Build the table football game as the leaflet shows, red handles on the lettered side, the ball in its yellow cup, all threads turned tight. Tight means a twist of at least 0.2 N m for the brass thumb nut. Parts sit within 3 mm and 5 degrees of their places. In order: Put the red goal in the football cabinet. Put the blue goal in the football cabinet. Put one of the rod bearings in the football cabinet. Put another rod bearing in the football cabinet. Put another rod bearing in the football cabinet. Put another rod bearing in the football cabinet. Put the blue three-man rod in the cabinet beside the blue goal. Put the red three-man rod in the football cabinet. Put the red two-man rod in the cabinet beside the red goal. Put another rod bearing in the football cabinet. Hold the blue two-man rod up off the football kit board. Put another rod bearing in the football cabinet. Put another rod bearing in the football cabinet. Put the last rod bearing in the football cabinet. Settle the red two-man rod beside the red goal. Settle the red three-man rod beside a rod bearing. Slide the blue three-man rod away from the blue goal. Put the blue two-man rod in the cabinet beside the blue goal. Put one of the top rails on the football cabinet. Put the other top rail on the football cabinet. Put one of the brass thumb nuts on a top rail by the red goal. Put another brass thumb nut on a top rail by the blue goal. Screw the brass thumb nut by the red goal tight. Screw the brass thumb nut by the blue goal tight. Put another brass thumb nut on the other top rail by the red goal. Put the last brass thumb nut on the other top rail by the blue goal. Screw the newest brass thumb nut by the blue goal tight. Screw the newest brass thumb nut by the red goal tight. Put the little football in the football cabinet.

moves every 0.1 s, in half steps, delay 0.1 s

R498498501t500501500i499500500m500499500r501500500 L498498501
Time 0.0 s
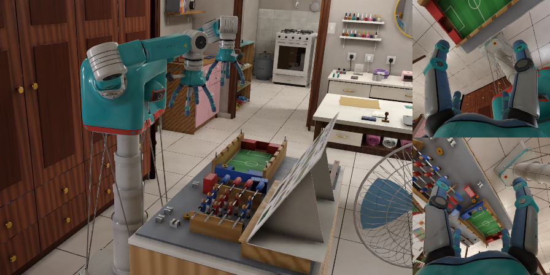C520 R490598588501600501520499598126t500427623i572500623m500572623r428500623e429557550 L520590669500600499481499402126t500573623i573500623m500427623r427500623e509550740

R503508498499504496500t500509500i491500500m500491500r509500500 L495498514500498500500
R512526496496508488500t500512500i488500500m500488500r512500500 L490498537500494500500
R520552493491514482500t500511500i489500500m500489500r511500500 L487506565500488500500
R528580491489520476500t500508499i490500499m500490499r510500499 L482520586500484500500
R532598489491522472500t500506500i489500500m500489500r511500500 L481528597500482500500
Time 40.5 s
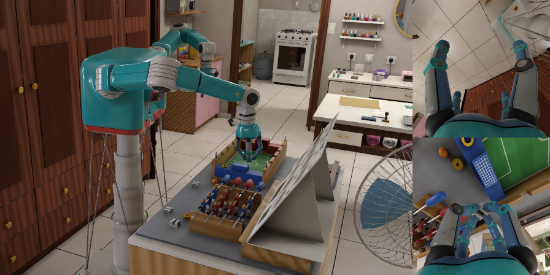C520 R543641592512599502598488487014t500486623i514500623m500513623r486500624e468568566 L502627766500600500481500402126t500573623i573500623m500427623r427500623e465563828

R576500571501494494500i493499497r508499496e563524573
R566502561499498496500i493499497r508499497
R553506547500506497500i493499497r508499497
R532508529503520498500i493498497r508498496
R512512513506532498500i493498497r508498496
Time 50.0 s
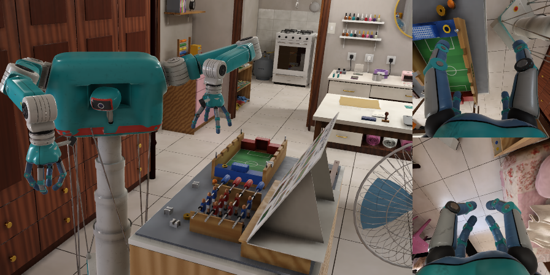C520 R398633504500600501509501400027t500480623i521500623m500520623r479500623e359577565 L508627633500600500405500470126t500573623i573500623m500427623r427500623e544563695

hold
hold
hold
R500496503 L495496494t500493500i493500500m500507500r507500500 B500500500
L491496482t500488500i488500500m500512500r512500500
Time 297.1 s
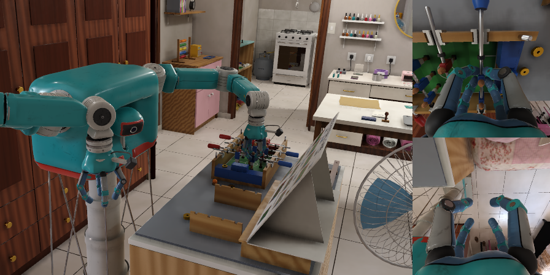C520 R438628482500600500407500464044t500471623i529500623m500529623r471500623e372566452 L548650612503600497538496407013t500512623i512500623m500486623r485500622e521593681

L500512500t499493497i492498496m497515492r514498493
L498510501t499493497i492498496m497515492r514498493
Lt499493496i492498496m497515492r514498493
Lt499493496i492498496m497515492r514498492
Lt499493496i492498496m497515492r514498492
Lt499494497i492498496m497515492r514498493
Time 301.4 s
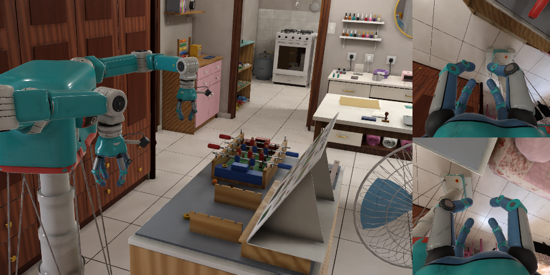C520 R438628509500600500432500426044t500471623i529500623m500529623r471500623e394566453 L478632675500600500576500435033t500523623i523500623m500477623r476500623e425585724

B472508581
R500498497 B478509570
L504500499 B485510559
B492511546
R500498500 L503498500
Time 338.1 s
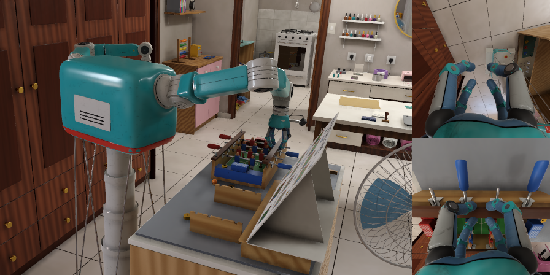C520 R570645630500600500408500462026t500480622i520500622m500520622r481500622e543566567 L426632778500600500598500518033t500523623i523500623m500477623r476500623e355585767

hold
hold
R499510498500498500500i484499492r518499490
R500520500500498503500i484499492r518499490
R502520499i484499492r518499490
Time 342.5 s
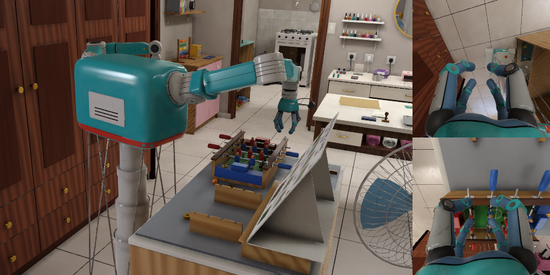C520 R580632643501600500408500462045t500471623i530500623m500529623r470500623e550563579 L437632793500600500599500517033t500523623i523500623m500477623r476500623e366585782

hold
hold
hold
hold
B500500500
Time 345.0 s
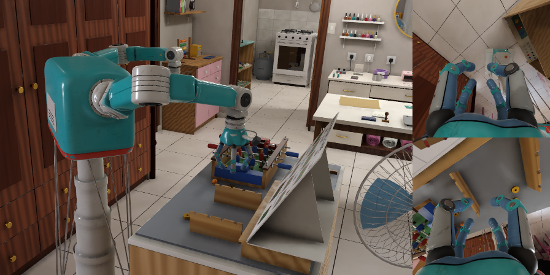C520 R522632546500600499400500509045t500471623i530500623m500529623r470500623e465563504 L464632745500600500595500470033t500523623i523500623m500477623r476500623e395585768

hold
hold
hold
B500500500
B501500496
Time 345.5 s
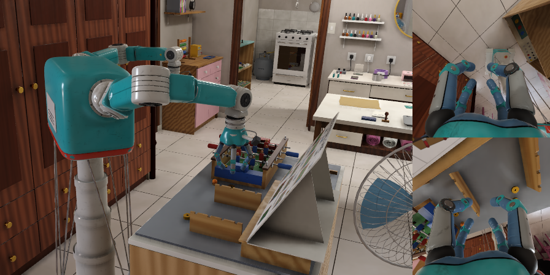C520 R522632546500600499400500509045t500471623i530500623m500529623r470500623e465563504 L463632745500600500595500470033t500523623i523500623m500477623r476500623e395585768

B503500488
B506500478
R498498497 B509499468
L502498499 B511498459
B513497451
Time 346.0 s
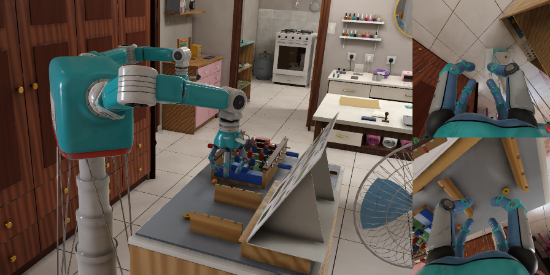C520 R516632537500600499401500517045t500471623i530500623m500529623r470500623e458563500 L475632740500600500592500462033t500523623i523500623m500477623r476500623e407585769

R499498498 L502498499 B516495445
B517493442
L502498499 B518492441
B519490440
B519488441
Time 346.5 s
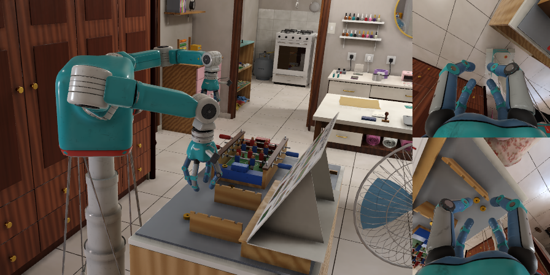C520 R496632513500600499410500543045t500471623i530500623m500529623r470500623e431563493 L511632719500600500579500438033t500523623i523500623m500477623r476500623e450585766

B519485442
R499498498 B518484443
B517481446
B515479451
B514477458
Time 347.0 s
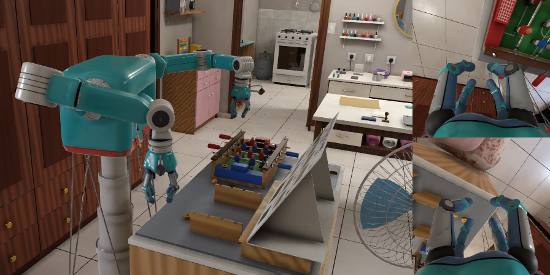C520 R470632494500600499425500566045t500471623i530500623m500529623r470500623e402563493 L542632689500600500559500419033t500523623i523500623m500477623r476500623e497585750

L499498498 B511475466
R502498499 B509473475
B506471486
L500498503 B503470497
R501498502 L498498504 B499469506
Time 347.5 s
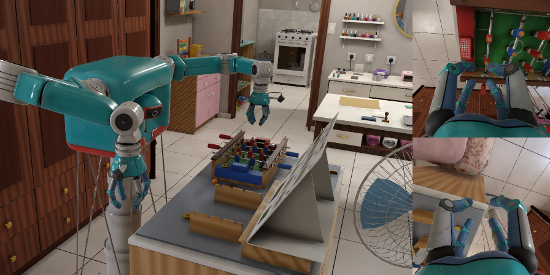C520 R454632486500600499437500578045t500471623i530500623m500529623r470500623e384563498 L557632666500600500544500410033t500523623i523500623m500477623r476500623e525585732

hold
hold
hold
hold
hold
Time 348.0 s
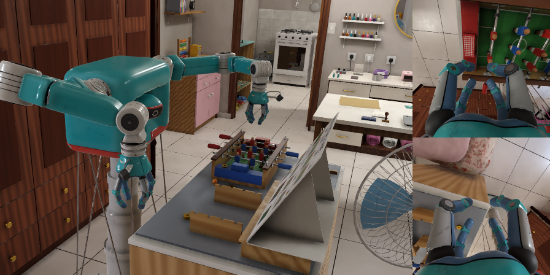C520 R457632487500600499435500576045t500471623i530500623m500529623r470500623e387563497 L555632669500600500547500411033t500523623i523500623m500477623r476500623e523585734

hold
hold
hold
hold
hold
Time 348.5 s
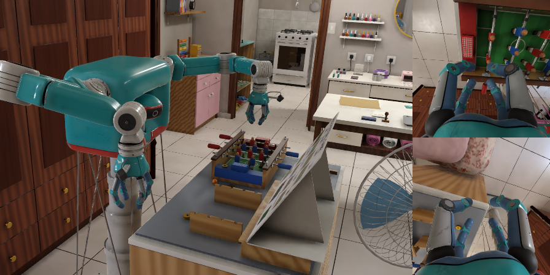C520 R456632487500600499436500577045t500471623i530500623m500529623r470500623e386563497 L556632668500600500546500411033t500523623i523500623m500477623r476500623e524585733

B500500504
B500500514
B499500522
B498501522
hold
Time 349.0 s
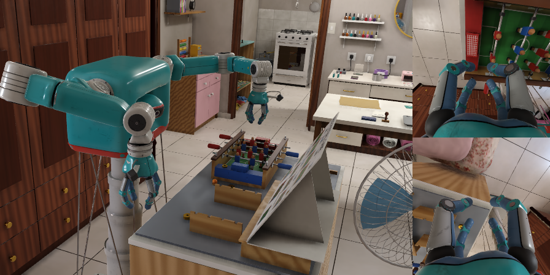C520 R462632488500600499433500574045t500471623i530500623m500529623r470500623e390563496 L555632673500600500549500413033t500523623i523500623m500477623r476500623e522585736

hold
hold
hold
hold
hold
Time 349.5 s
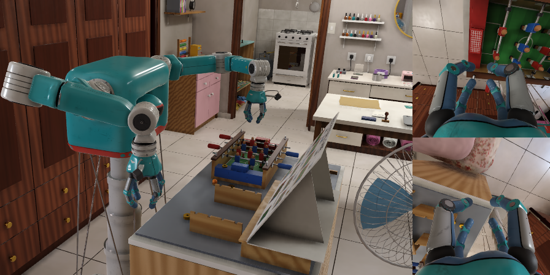C520 R464632488500600499432500573045t500471623i530500623m500529623r470500623e393563495 L554632674500600500550500413033t500523623i523500623m500477623r476500623e519585738

hold
hold
L493488480500504500500t500501500 B500500500
L486480458500508500500
L477482430500512500500
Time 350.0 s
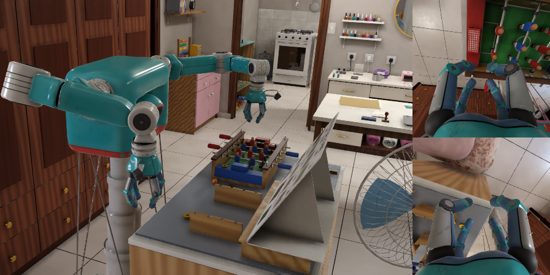C520 R464632488500600499432500573045t500471623i530500623m500529623r470500623e393563495 L553631672500600500548500413034t500523623i523500623m500477623r476500623e519585737

L471490409500516500500
L470494400500518500500
L469494398500518500500
L467494400499516498500
L467496400499516498500
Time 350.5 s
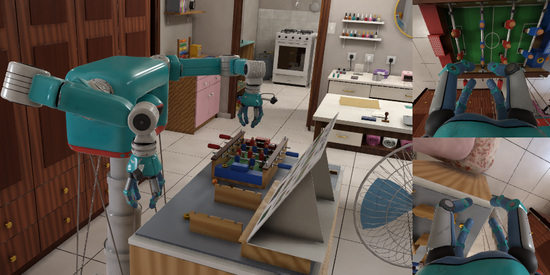C520 R464632488500600499432500573045t500471623i530500623m500529623r470500623e393563495 L545629647499600500535500406034t500524623i523500623m500477623r476500623e526585718

L469496398500518500500
L469496398500518500500
L469498398499518498500
L469500398499518498500
L469500398500518500500
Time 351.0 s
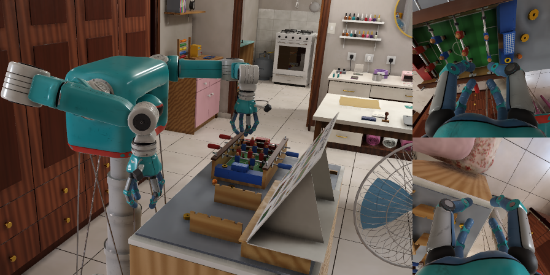C520 R463632488500600499432500573045t500471623i530500623m500529623r470500623e393563495 L537629619500600500519500402034t500524623i523500623m500477623r476500623e529584693

L467500400500518500500
L467500400499518498500
L469506403499516498500
L474522419499506498500
L480542440497496500500
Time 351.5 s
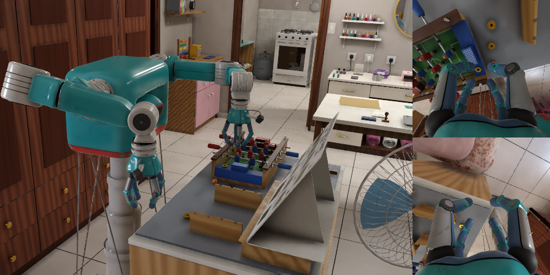C520 R463632488500600499432500573045t500471623i530500623m500529623r470500623e393563495 L529631592500600501504501400034t500524623i523500623m500477623r476500623e521583666

L488556467497486500500
L496564488499480498500
L499568498500478500500
L498570501500476500500
L497568500500476500500
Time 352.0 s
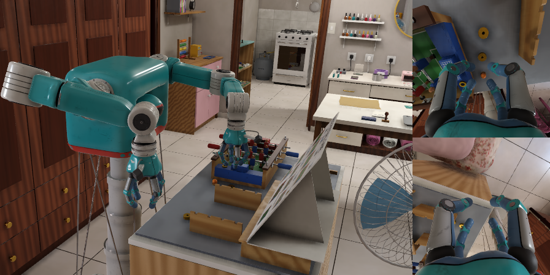C520 R463632488500600499432500573045t500471623i530500623m500529623r470500623e393563495 L527648586500600500519500402034t500524623i523500623m500477623r476500623e517591658

L498566501499478498500
L498554501499482498500
L498540501500486500500
L500520500500492500500
hold
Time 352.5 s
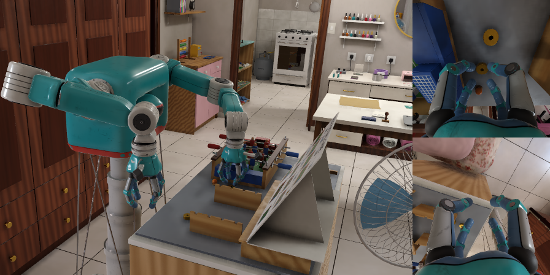C520 R464632488500600499432500573045t500471623i530500623m500529623r470500623e393563495 L527663586500600500536500407034t500524623i523500623m500477623r476500623e515600657

hold
hold
L496508501
L493518500
L493520500
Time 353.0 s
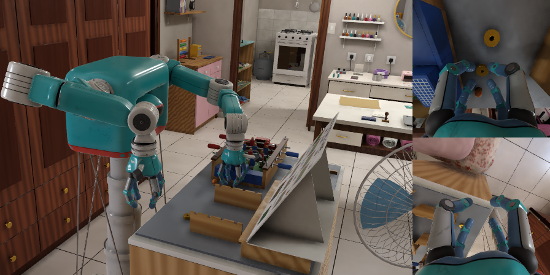C520 R463632488500600499432500573045t500471623i530500623m500529623r470500623e393563495 L526664586500600500536500407034t500524623i523500623m500477623r476500623e515601657

L497518500t500495500i496500500m500504500r503500500
Lt500489500i489500500m500511500r511500500
Lt500495498i494500498m500507498r506500498
Lt500497500i498500500m500503500r502500500
L498498501i499500499m500502499r501500500
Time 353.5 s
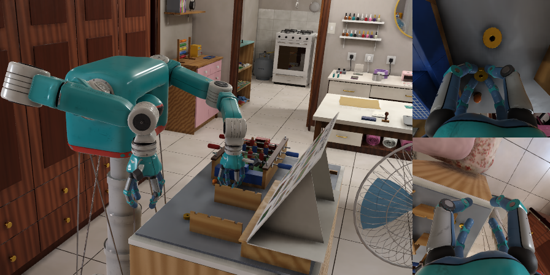C520 R464632488500600499432500573045t500471623i530500623m500529623r470500623e393563495 L526668586500600500536500407023t500518623i518500623m500482623r483500622e514603657

Lt500492497i490500496m500511496r509500497
Lt500486493i481500491m500519490r518500491
Lt500483490i477500487m500524486r522500487
L500494500t500484491m500523487r521500488
L500478500r520500489
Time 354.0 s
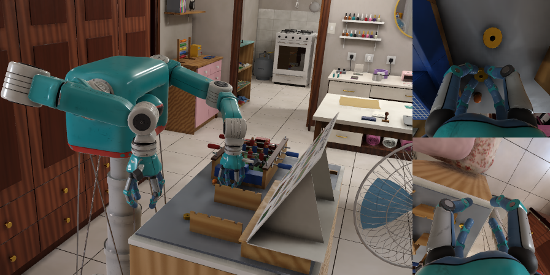C520 R464632488500600499432500573045t500471623i530500623m500529623r470500623e393563495 L526668586500600500536500407019t500516622i516500622m500484623r484500622e514603657

L498460501
L498448501
L497444500
L498442501
L500442500
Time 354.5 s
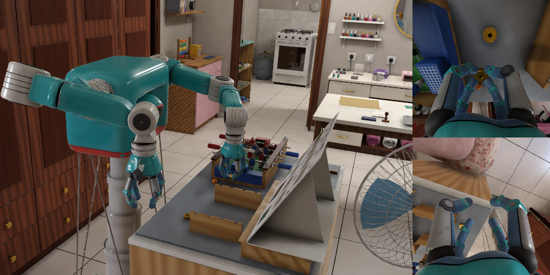C520 R464632488500600499432500573045t500471623i530500623m500529623r470500623e393563495 L526657586500600500536500407019t500516622i516500622m500484623r484500622e516598658

L500442500
L498444501500498500500
L502444506500494500500
L507446512500488500500
L520454527500474500500
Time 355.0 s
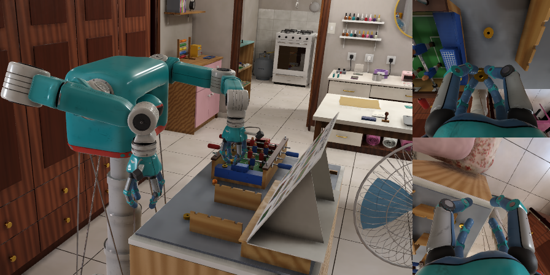C520 R463632488500600499432500573045t500471623i530500623m500529623r470500623e393563495 L527642587500600500539500408019t500516622i516500622m500484623r484500622e517590658

L530464543500460500500
L538478554500450500500e525500549
L542490559500446500500
L543496560500444500500
L545496559500444500500
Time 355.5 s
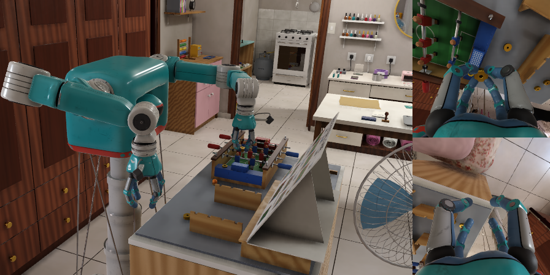C520 R464632488500600499432500573045t500471623i530500623m500529623r470500623e393563495 L536636599500600500573500431019t500516622i516500622m500484623r484500622e523587669

L543496560500444500500
L543494560500444500500
L542496559500444500500
L542496559502444499500
L543496558502444499500
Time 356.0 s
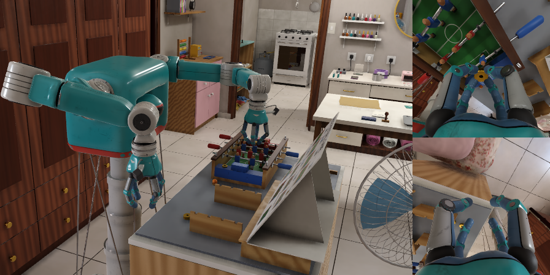C520 R464632488500600499432500573045t500471623i530500623m500529623r470500623e393563495 L548636615500600500597500477019t500516622i516500622m500484623r484500622e527587684

L543496558500444500500
L543498560500444500500
L543498560500444500500
L543496560500444500500
L542496559500444500500
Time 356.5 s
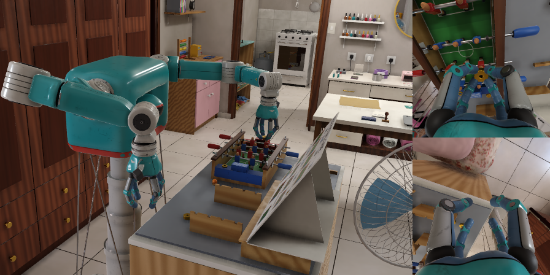C520 R464632488500600499432500573045t500471623i530500623m500529623r470500623e393563495 L561635631500600500595500530019t500516622i516500622m500484623r484500622e529587695

L542498559500446500500
L545500559500446500500
L545500559502444499500
L542498559502444499500
L542498559500444500500
